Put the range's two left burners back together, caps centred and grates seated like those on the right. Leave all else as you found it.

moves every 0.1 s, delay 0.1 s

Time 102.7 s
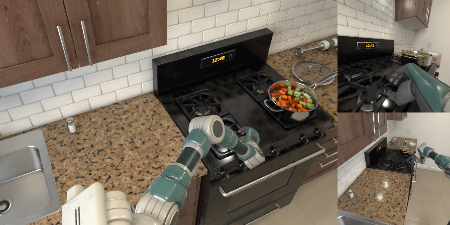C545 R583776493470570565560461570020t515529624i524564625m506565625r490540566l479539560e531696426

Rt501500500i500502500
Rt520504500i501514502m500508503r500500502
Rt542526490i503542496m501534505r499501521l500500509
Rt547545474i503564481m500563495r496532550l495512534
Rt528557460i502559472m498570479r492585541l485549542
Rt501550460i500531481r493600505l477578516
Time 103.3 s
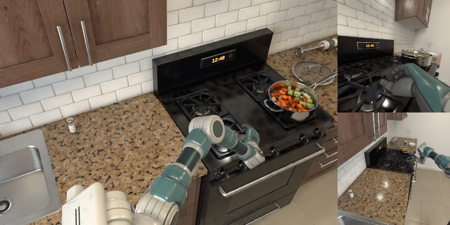C545 R583776493470570565560461570037t557552615i527607622m507601630r489543594l480539574e531696426

Rt489531474i499510491l484566493
Rt494511490i499504496m499509492r501517490l492531486
Rt498498502i495489510m499492505r501498502l499507494
Rt495483511i491457525m499449519r502467517l501490506
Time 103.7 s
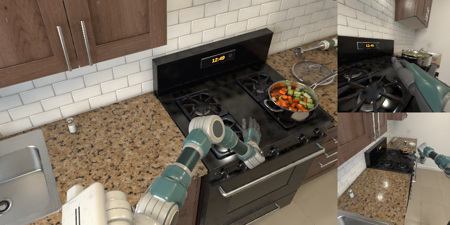C545 R583776493470570565560461570028t560601576i526640601m504648607r482640602l457617591e531696426

Rt484469513i492425525m501407498r504422505l511451512
Rt473459504i496424510m502415463r506413470l519426487
Rt470461494i500452499m502452450r505442448l516440464
Rt480476493r503481459l513475460
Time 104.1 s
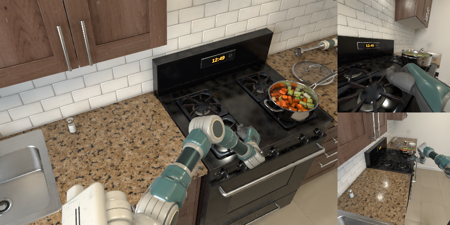C545 R583776493470570565560461570000t543572589i516569629m505557606r487559608l464564601e531696426

Rt490488496l504496479
Rt495497497i500497499r500499495
R496499500499500498500t498498499i500497499m500500499r500500498l500500498
R485500502498497495500t498498499l500500499
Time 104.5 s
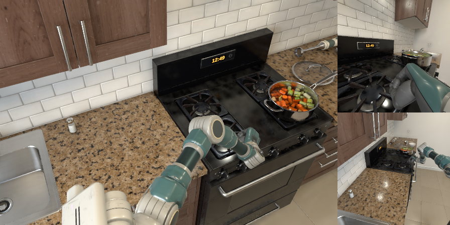C545 R583776493470570565560461570000t524545583i517550625m506543575r490540567l478539561e531696426

R473499503496495492500t499499498
R465499504495493490500t499500498
R462498504494492489500t499501499
R460500504494491489500
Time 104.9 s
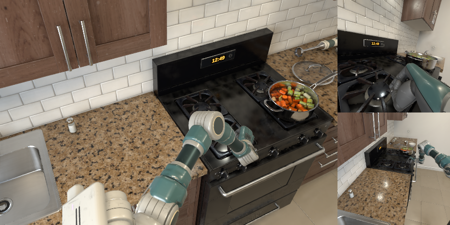C545 R575777495473576560552459575000t522544581i517547624m506544574r490540566l478539560e530689425

R460500504494491488500
R461500504494491488500
R463501504494492489500
R467506504495493491500
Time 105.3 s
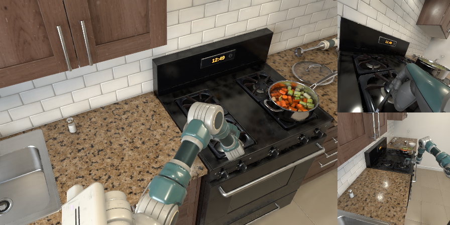C545 R560777496480584551536458583000t521544581i517547624m506544574r490540566l478539560e528679424

R475513503496495493500
R486519501498497496500
R495520499
R499516499
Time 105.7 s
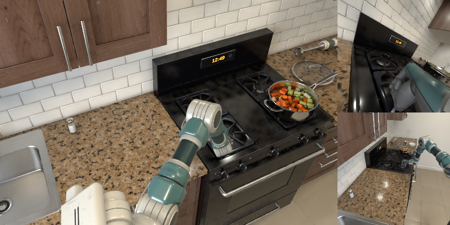C545 R550782498486589544526460588000t521544581i517547624m506544574r490540566l478539560e527678425

R500511499
R500505502
R499502504
R498500506
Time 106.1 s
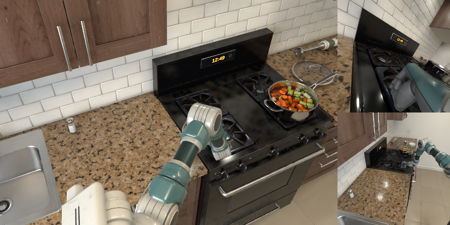C545 R550787498486588545526460588000t521544581i517547624m506544574r490540566l478539560e528683425

R498499506
R499498506
R499499505
hold
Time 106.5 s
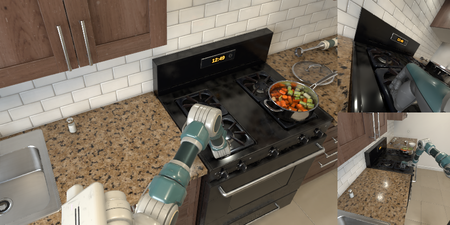C545 R549787501486588545526460588000t521544581i517547624m506544574r490540566l478539560e528684426

hold
hold
Ri499503501
Ri499504501
hold
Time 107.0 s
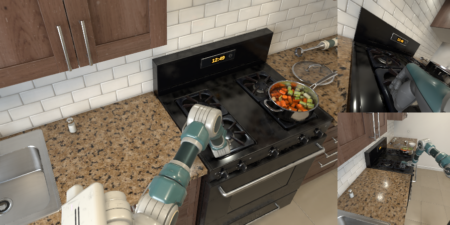C545 R549787502486588545526460588000t521544581i517546624m506544574r490540566l478539560e528684426

Ri499504501
R500499501
R500499503i499505502
R499499503
hold
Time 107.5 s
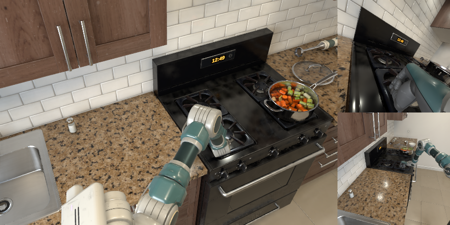C545 R549787503486588545526460588000t521544581i518545624m506544574r490540566l478539560e528685426

R499500501i499505502
Ri499505502
hold
hold
R499490496i500503501
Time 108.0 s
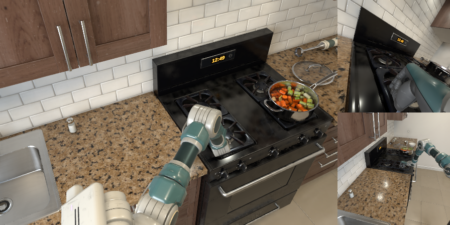C545 R549787503486588545526460588000t521544581i517548625m506544574r490540566l478539560e528685426

R500479494i499504501
R502464492i499503501
R505459490500501501500i500498500
R514463484501504505500i501496499
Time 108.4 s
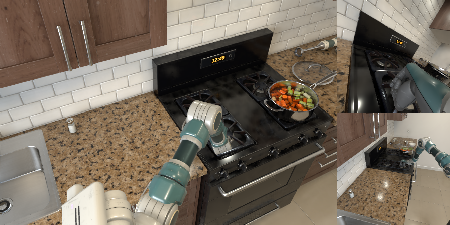C545 R550780502486588545526460588000t521544581i516552626m506544574r490540566l478539560e527678424

R522473476502508510500
R530481470502511514500
R533482468502511514500
R533483466502511514500
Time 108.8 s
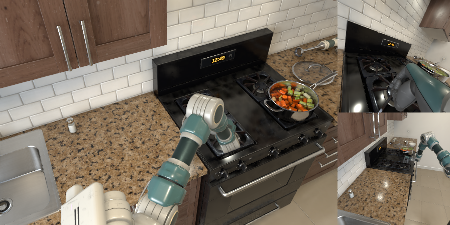C545 R557768494480585548538462584000t521544581i517548625m506544574r490540566l478539560e527668420

R533483466503511514500
R532484466503511514500
R531484468503511513500
R525486474502509510500
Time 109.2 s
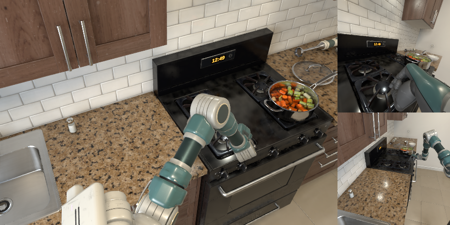C545 R571761481471579555557468576000t521544581i517548625m506544574r490540566l478539560e531665417

R518490480501506508500
R509495489501503504500
R503498496
hold
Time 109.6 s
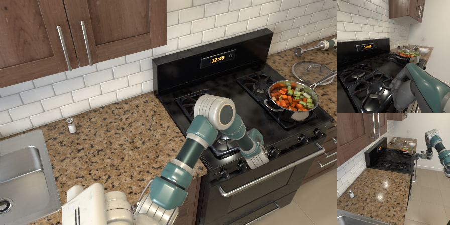C545 R579757472467574559567474569000t521544581i517548625m506544574r490540566l478539560e533664415

hold
hold
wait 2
Rt499500507i499508502m500500504r500500501
Rt498491529i499527504m499501520r500498513l501498505
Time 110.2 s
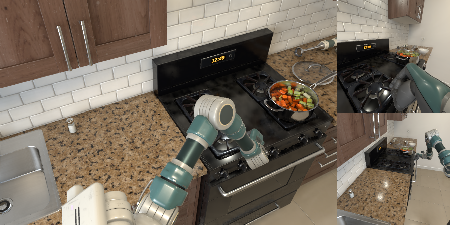C545 R579757473468574559567474569000t521544581i517548625m506544574r490540566l478539560e533664415

Rt495467542i500543503m498522542r499507537l500500526
Rt495449532i503546498m498555543r497544553l497525546
Rt497456513i504531496m499553527r498561540l493560537
Rt499473500i504519496m500535507r499550515l494562514
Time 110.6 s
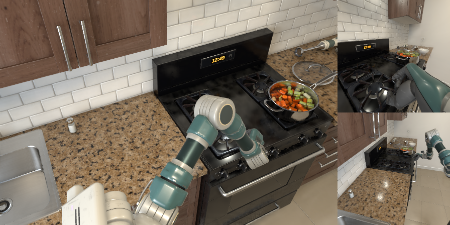C545 R579757473468574559567474569047t516515623i518587628m504566618r489550607l477540590e533664415

Ri502511497m500517500r500523500l498538496
Rr500513498l500514494
hold
Rr500505499
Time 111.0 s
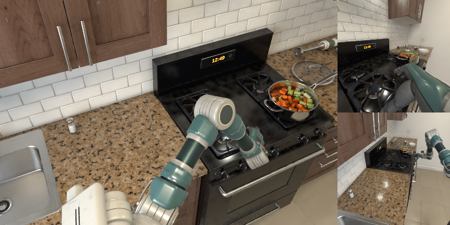C545 R579757473468574559567474569096t515488623i521605624m504605625r488602623l472602604e533664415

Rl500501499
hold
hold
hold
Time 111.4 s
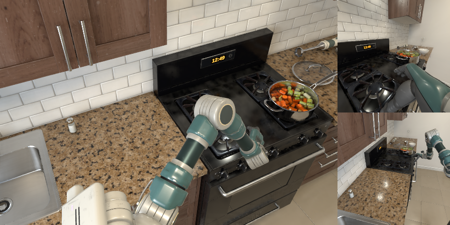C545 R579757473468574559567474569096t515488623i521606624m504606625r488607622l472604602e533664415

hold
hold
hold
hold
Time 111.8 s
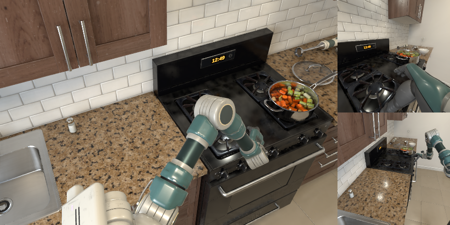C545 R579757473468574559567474569096t515488623i521606624m504606625r488607622l472604602e533664415

hold
hold
hold
hold
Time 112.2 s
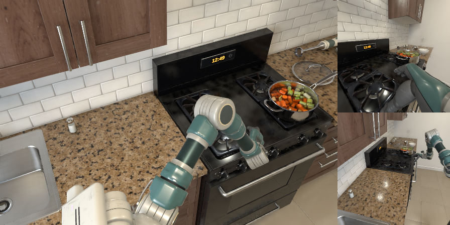C545 R579757473468574559567474569096t515488623i521606624m504606625r488607622l472604602e533664415

done
